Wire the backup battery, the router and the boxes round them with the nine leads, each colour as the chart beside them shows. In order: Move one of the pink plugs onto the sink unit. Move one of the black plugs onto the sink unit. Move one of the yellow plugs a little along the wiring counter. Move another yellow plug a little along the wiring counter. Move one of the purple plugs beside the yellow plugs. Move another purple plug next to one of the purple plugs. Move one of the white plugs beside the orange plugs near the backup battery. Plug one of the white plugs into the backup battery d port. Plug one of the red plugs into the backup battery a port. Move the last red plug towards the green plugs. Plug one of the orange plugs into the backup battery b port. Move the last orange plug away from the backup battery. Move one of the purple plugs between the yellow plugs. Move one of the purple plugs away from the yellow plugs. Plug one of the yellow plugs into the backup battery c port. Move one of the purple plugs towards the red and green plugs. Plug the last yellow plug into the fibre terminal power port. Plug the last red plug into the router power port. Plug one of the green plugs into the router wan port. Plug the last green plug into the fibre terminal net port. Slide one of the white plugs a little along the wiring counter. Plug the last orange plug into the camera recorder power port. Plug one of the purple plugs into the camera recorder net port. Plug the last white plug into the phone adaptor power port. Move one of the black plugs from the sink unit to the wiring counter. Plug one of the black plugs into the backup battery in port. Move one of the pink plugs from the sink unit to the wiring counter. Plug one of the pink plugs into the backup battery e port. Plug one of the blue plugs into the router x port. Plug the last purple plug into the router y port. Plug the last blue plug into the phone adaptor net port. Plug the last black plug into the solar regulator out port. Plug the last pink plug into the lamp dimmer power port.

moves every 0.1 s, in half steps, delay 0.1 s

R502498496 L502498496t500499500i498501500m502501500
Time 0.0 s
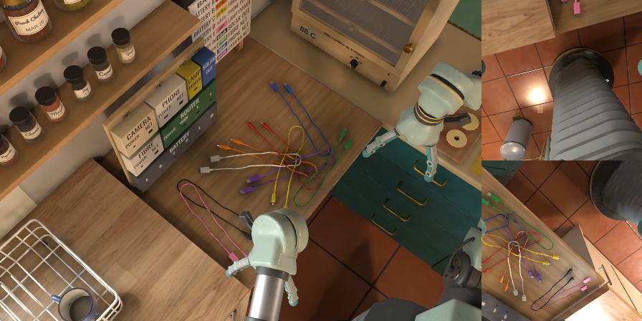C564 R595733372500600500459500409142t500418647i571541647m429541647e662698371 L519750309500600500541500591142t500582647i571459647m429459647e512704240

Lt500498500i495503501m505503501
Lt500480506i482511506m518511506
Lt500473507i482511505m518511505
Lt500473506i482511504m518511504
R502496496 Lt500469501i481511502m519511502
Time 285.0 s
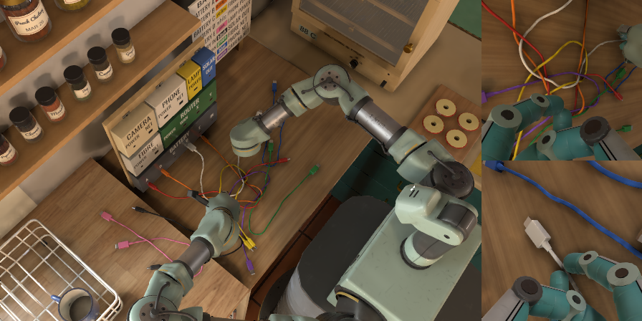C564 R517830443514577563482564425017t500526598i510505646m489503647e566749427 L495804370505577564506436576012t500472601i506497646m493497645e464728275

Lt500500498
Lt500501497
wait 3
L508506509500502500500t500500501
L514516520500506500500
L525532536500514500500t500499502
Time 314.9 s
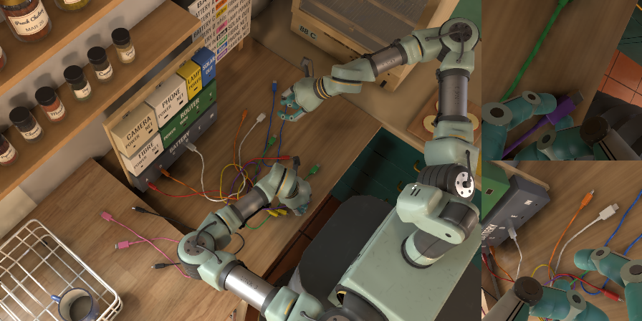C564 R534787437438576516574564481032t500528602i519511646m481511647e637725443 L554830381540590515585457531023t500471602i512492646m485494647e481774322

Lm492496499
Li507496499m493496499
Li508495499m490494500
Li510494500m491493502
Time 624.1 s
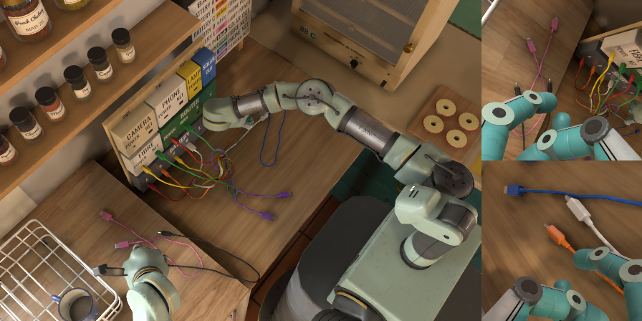C564 R510822453535577554458564436031t500528602i518510646m482511646e553746415 L449760320472576558467435569020t500473600i512493646m489493646e481732219

Lt500499502
Lt500499502
hold
Lt500500498
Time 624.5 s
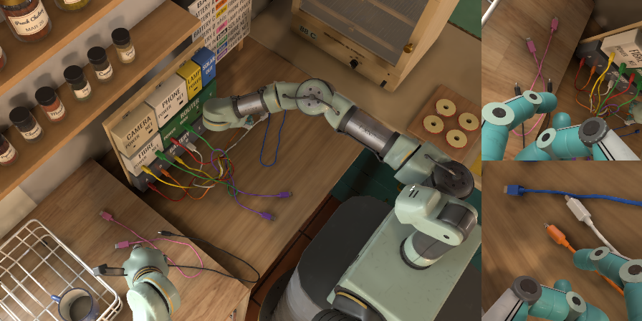C564 R510822453535577554458564436031t500528602i518510646m482511646e553746415 L449760320472576558467435569021t500472602i512493646m489493646e481732219

Lt500501497
Lt500501498
hold
hold
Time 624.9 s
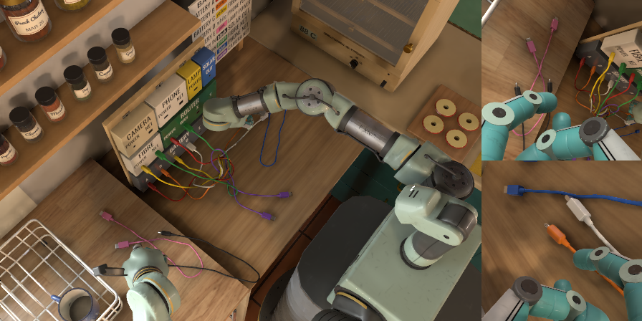C564 R510822453535577554458564436031t500528602i518510646m482511646e553746415 L449760320472576558467435569020t500472600i512493646m489493646e481732219

Lt500500501
hold
Ri493497500m506496500 Lt500499502
Lt500499502
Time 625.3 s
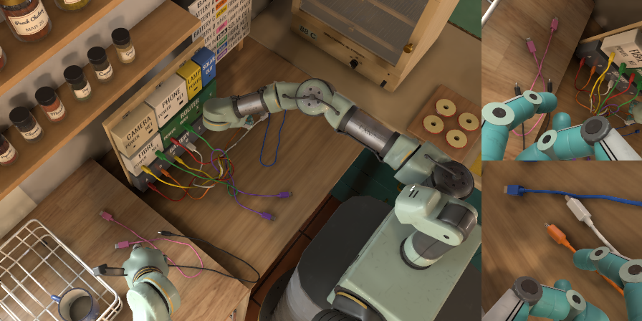C564 R510822453535577554458564436030t500528602i518510646m483511646e553746415 L449760320472576558467435569020t500472601i512493646m489493646e481732219

hold
Ri497498500m503498500 Lt500500498
Lt500501497
Lt500501498
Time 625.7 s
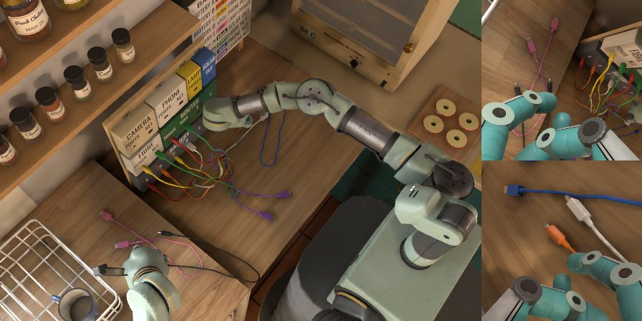C564 R510822453535577554458564436021t500528602i512507646m488507646e553746415 L449760320472576558467435569021t500472600i512493646m489493646e481732219

hold
hold
Lt500500501
hold
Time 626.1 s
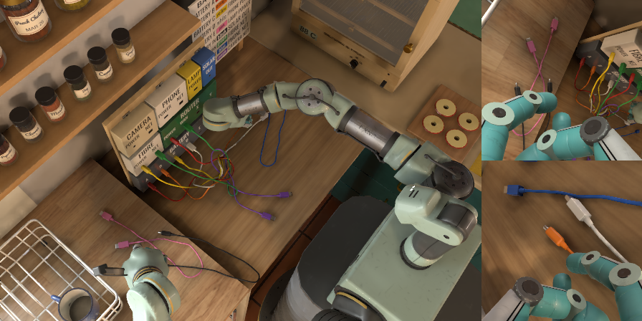C564 R510822453535577554458564436021t500528602i511507646m488507646e553746415 L449760320472576558467435569020t500472600i512493646m489493646e481732219

Lt500499502
hold
Rt500500498
Lt500501498
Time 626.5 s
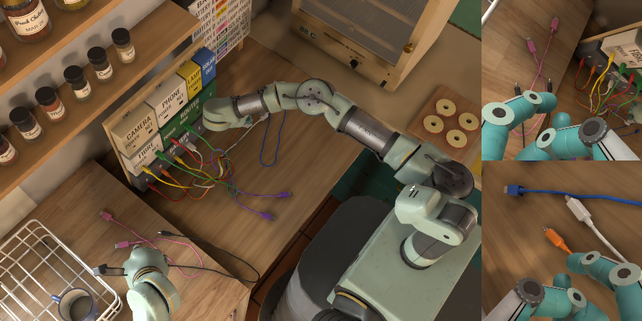C564 R510822453535577554458564436021t500528602i511507646m488507646e553746415 L449760320472576558467435569021t500471602i512493646m489493646e481732219

hold
hold
hold
Rt500500501
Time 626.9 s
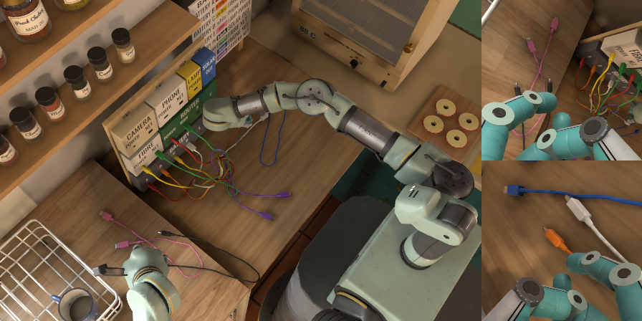C564 R510822453535577554458564436021t500528600i511507646m488507646e553746415 L449760320472576558467435569020t500473600i512493646m489493646e481732219

R507500502
R512508508500502500500t500500502 Lt500499501
R520518517500504500500 Lt500499502
R527530527500506500500 Lt500499502
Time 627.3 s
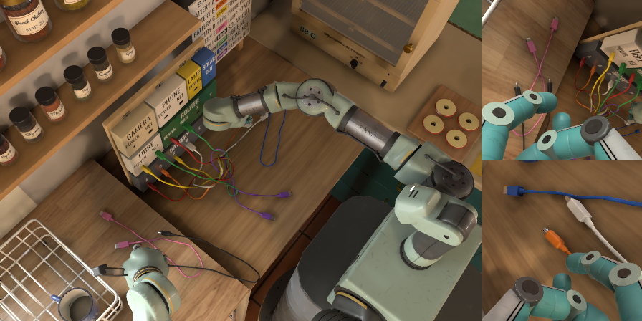C564 R511823454536577553457564436021t500528602i511507646m488507646e554747416 L449760320472576558467435569021t500472601i512493646m489493646e481732219

R530536530t500500498
R528538524t500500497 Lt500501498
R521534516
R515522511
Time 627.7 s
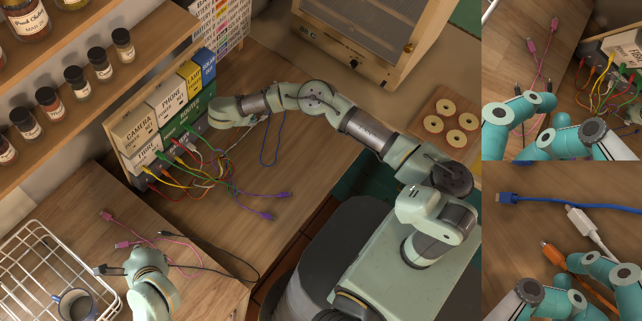C564 R515829458537577552456564437021t500528600i511507646m488507646e556751418 L449760320472576558467435569020t500472600i512493646m489493646e481732219

R511512509
Rt500500501
Rt500500502i501502501m499501501 Lt500500501
Rm498502502 Lt500499501
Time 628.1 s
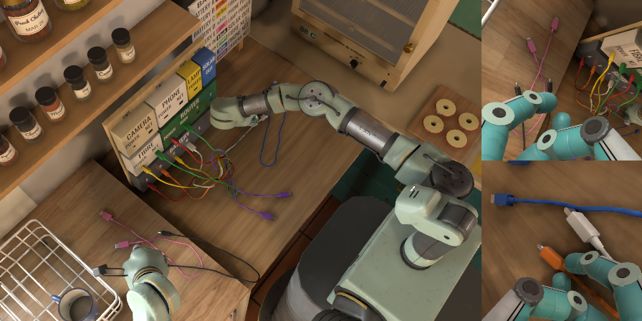C564 R515830459537577553456564437019t500528600i511505646m489506646e556753418 L449760320472576558467435569020t500473600i512493646m489493646e481732219

Rt500500502i503504502m497503503 Lt500499502
Ri504505503m496504504 Lt500499502
Rt500500499i497501502m503500502
Rt500499497i486495493m514494492 Lt500501498
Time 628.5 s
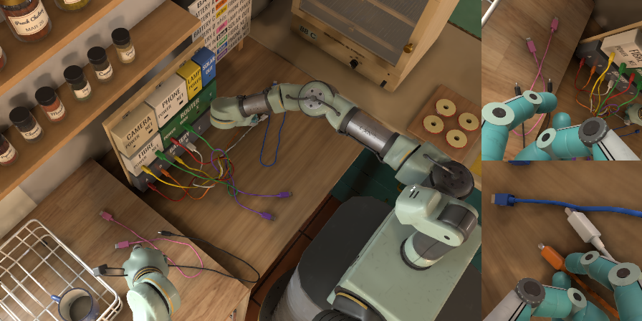C564 R515830459537577553456564437019t500528602i511506647m490505647e556753418 L449760320472576558467435569021t500472602i512493646m489493646e481732220

hold
Rt500500499i489497494m512496493
Ri491500495m510499495
Ri491501496m510500496
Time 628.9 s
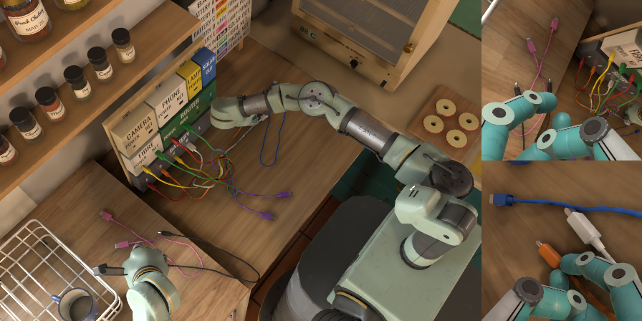C564 R516831459537577552456564437014t500528600i509503645m492502645e556753418 L449760320472576558467435569020t500473600i512493646m489493646e481732220

Rt500500501 Lt500500501
Lt500499501
Lt500499502
Lt500499502
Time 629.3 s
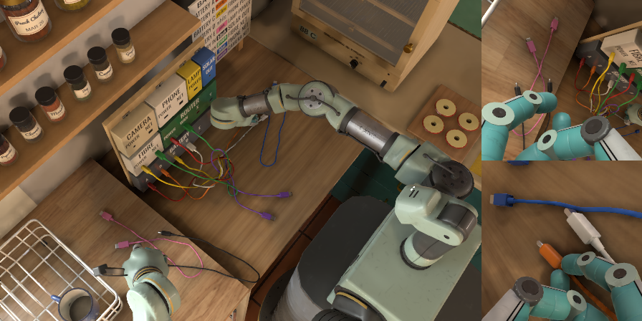C564 R516831459537577553456564437015t500528601i509503645m492503646e556753418 L449760320472576558467435569021t500472601i512493646m489493646e481732219

hold
Lt500500498
Lt500501497
Lt500501498
hold
R504496499
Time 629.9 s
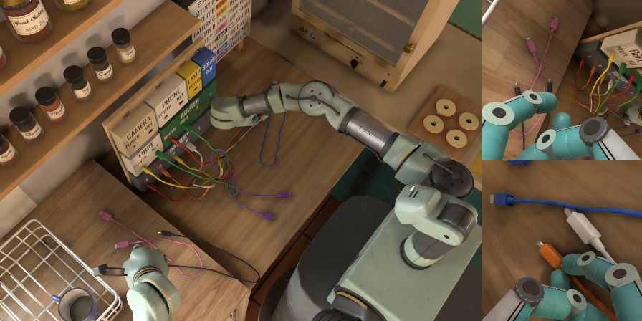C564 R515831459537577553456564437015t500528601i509503645m492503646e556753418 L449760320472576558467435569020t500472600i512493646m489493646e481732219

R504488499 Lt500500501
R506476500
R506456498501498502500 Lt500499502
R505438491501494502500
